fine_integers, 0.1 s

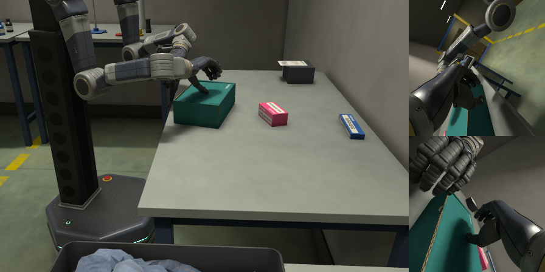R 527 -133 911, 49 44 -75, 5 85 53, 44, tips 21 18 124, 21 76 125, 4 76 125, -13 77 121, -28 79 109. L 385 -100 881, 23 -45 -87, 24 89 -39, 30, tips 15 -24 124, 21 -69 125, 4 -69 126, -12 -69 122, -28 -72 109. Base. Camera 793 -1307 1299, -21 88 -44, 97 24 1
52722,-13311,91097,2528,25560,7146,4358,2076,1760,12430,2073,7645,12545,411,7591,12530,-1269,7712,12149,-2786,7879,10919,38464,-10023,88140,2733,27777,-6306,3024,1478,-2397,12431,2108,-6899,12493,409,-6943,12556,-1241,-6948,12171,-2837,-7209,10906,0,0,0

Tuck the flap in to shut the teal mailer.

52647,-13220,90057,2607,25707,7209,5852,2776,260,12430,2070,7664,12547,410,7587,12534,-1272,7695,12145,-2781,7864,10920,38443,-9678,88212,2747,27832,-6283,3006,1492,-2392,12433,2106,-6918,12496,411,-6984,12549,-1265,-6923,12188,-2740,-7214,10883,-20,4,-3
